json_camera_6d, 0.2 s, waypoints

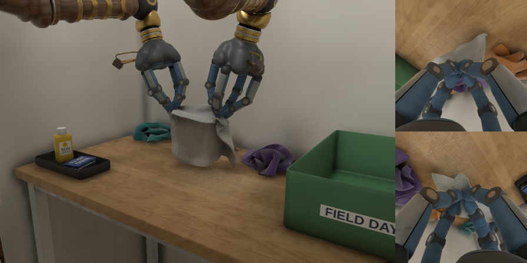R 64 -54 841, -26 88 39, -82 -42 40, 4, tips 0 -12 179, 15 2 179, 5 12 178, -15 1 179. L -75 -75 923, 26 96 7, -81 18 56, 4, tips 0 7 178, 5 -5 178, -1 -17 172, -18 -4 178. Base. Camera 339, 0 -97 -25
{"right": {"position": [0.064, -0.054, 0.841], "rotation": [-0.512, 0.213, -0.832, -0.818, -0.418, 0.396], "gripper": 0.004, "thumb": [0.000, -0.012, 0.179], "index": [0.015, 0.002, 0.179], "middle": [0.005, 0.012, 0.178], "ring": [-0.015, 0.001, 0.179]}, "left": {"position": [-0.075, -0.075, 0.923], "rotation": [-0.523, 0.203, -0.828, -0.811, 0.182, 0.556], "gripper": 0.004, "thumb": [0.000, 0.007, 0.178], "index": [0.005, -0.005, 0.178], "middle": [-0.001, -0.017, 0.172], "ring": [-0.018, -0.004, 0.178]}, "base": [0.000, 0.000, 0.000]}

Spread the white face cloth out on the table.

{"right": {"position": [0.059, -0.037, 0.835], "rotation": [-0.516, 0.217, -0.829, -0.816, -0.417, 0.399], "gripper": 0.000, "thumb": [0.000, 0.011, 0.163], "index": [-0.019, 0.000, 0.155], "middle": [0.000, -0.019, 0.155], "ring": [0.019, 0.000, 0.154]}, "left": {"position": [-0.081, -0.057, 0.917], "rotation": [-0.522, 0.206, -0.827, -0.811, 0.180, 0.557], "gripper": 0.000, "thumb": [0.000, -0.013, 0.163], "index": [-0.028, 0.000, 0.153], "middle": [0.000, -0.001, 0.161], "ring": [0.014, 0.000, 0.157]}, "base": [0.000, 0.000, 0.000]}
